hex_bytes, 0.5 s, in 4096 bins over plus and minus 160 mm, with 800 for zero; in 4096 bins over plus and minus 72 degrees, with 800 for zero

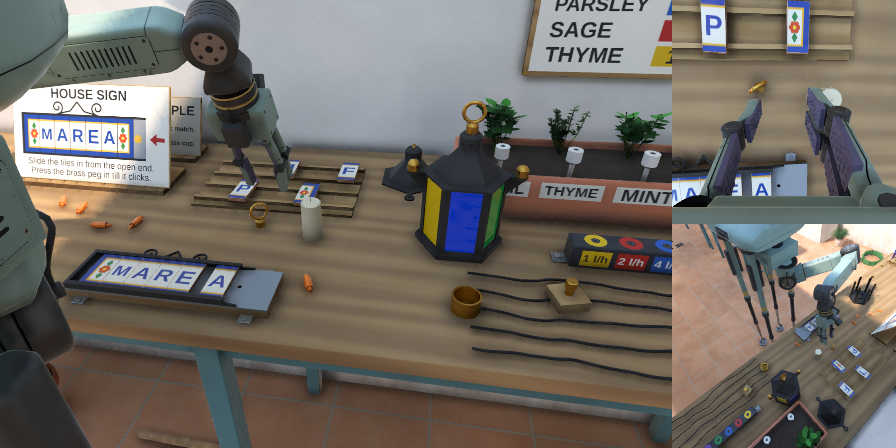R -123 360 693, 14 94 30, 98 -8 -20, 47. Base. Camera 482, -2 55 83, 100 3 0

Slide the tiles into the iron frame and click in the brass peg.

BA48E7AE37FF7EA80C9B5800800800
